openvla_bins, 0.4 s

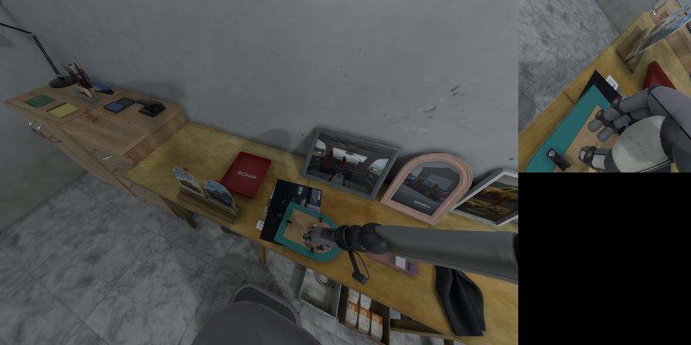R 178 238 559, 0 62 78, -90 -34 28, 14, tips 13 26 104, 20 53 106, 5 53 105, -9 34 56. Base. Head 25 51. Camera 672, 0 -62 -78

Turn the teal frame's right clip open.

134 141 153 128 128 128 44 128 128 128 128 128 128 128 128 128 128 128 128 128 128 128 128 128
